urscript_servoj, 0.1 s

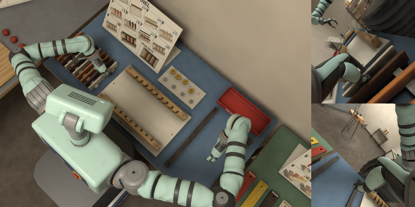R joints 91 89 -86 100 -120 149 -31, 363 -400 1048, 0 0 -100, -100 0 0, 35, tips 13 15 104, 18 63 105, 3 63 106. L joints 13 69 -21 114 124 -77 -44, 348 266 863, 1 -8 -100, 0 100 -8, 0, tips 13 -31 104, 14 -47 105, 5 -37 60. Torso joints 260. Base. Camera 6 -306 2305, 27 18 -95, 67 -74 5
servoj([1.5883, 1.5530, -1.5094, 1.7393, -2.0871, 2.6016, -0.5350]) # right
rq_move(144) # right
set_thumb([0.013, 0.015, 0.104]) # right
set_index([0.018, 0.063, 0.105]) # right
set_middle([0.003, 0.063, 0.106]) # right
servoj([0.2331, 1.2003, -0.3675, 1.9908, 2.1626, -1.3422, -0.7679]) # left
rq_move(255) # left
set_thumb([0.013, -0.031, 0.104]) # left
set_index([0.014, -0.047, 0.105]) # left
set_middle([0.005, -0.037, 0.060]) # left
set_torso([0.260])
set_base([0.000, 0.000, 0.0000])

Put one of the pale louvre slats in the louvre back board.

rq_move(143) # right
set_thumb([0.012, 0.015, 0.104]) # right
set_middle([0.003, 0.064, 0.106]) # right
set_thumb([0.013, -0.038, 0.103]) # left
set_index([0.014, -0.040, 0.104]) # left
set_middle([0.005, -0.037, 0.057]) # left
set_base([0.000, 0.000, -0.0001])
